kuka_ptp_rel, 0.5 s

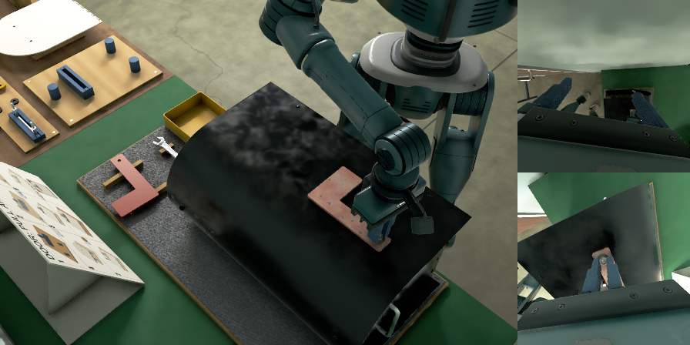R joints 102 11 -110 63 -71 81 -1, 563 -67 287, -1 -1 -100, 75 -67 0, 12. L joints 135 2 -128 38 123 -108 63, 558 162 600, 13 31 -94, 66 -74 -15, 110. Torso joints 450. Base. Camera 1154 -136 1106, -63 -15 -77, -23 97 0

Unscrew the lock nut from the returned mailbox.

R: PTP_REL {A1 -2.42, A2 1.03, A3 5.02, A4 0.62, A5 -4.83, A6 2.48, A7 -61.59}
R: GRIP(0.0)
L: PTP_REL {A1 0.19, A2 0.13, A3 0.03, A4 0.36, A5 0.04, A6 0.05, A7 0.17}
